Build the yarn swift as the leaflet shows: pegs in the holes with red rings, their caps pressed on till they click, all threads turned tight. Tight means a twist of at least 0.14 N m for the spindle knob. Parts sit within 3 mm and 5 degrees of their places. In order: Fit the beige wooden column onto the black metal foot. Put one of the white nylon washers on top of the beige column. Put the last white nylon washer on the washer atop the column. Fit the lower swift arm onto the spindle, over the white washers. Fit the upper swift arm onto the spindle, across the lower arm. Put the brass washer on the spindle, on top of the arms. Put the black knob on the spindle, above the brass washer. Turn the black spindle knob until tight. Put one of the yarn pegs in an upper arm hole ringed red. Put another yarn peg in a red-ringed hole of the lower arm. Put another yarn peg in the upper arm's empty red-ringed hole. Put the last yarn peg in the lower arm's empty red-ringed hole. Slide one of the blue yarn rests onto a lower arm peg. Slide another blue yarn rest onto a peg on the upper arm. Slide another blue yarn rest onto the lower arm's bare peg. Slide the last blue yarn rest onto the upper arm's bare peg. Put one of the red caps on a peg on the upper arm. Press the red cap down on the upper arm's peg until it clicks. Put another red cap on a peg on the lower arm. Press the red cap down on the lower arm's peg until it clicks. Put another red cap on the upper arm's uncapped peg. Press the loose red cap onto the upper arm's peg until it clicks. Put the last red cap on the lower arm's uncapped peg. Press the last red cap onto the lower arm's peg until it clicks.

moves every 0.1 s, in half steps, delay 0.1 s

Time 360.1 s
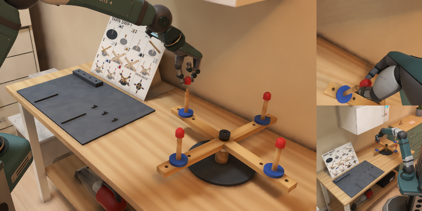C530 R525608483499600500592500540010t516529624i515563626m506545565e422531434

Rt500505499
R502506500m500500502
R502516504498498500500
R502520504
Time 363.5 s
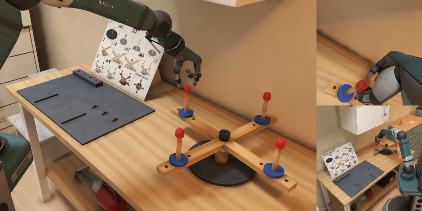C530 R524611483500600499591500541024t515519624i515574626m506543574e423531435

R469488484
R475500487
R488508495
R498514500
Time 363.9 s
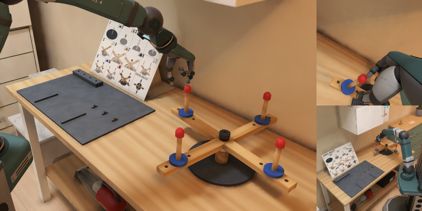C530 R519609480500600500592500540024t515519624i515574626m506543574e417528432

R500516502
R498518504
R496518504
R494518506i500499500
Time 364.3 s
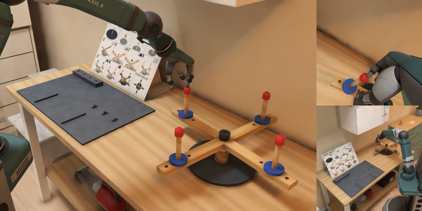C530 R519613480500600500592500540024t515519624i515574626m506543574e418528432

R494518506500498500500
R496516506i500499499
R496518504
R498520502
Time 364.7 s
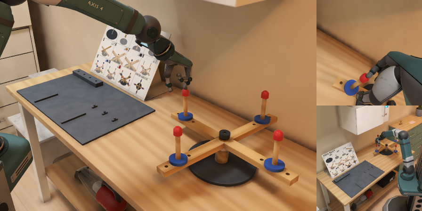C530 R518615482501600500591499541023t515519624i515572625m506543574e418529433

R498522500m500500501
R500524498i500502501
R500524498i500503502
R500524498i500504502
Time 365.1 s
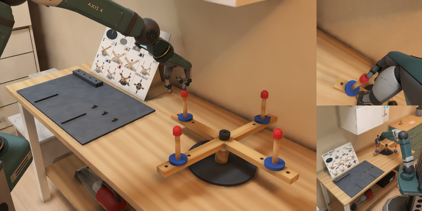C530 R517617482502600501591498541023t515519624i515571624m506543574e419529433

R500528496i499504502
R500528496i499504501
Ri499505501
R500528496
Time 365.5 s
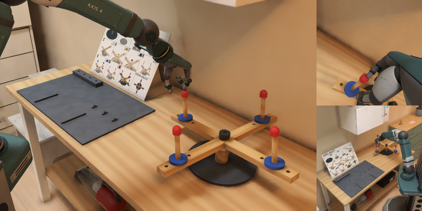C530 R517617482503600502591497541023t515519624i515572625m506543574e419529433

Ri499505501
Ri499506501
hold
hold
R500516496
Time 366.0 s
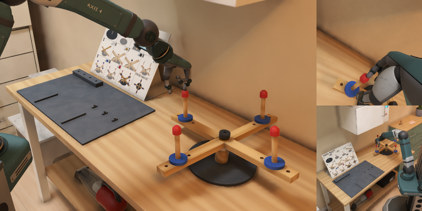C530 R517617483503600502591496541024t515519624i515573625m506543574e419529433

R500506496
R504498494
R505490490i500503501
R507484490498502504500i500501501
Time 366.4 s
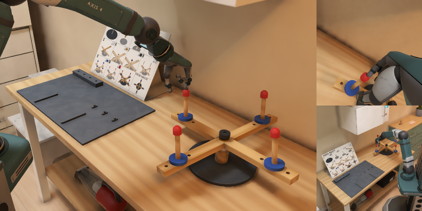C530 R518615482501600501591498541026t515519624i515577626m506543574e418529433

R507480490
R506478492i500498500
R504476494i500497500
R502476498500502500500i500497499
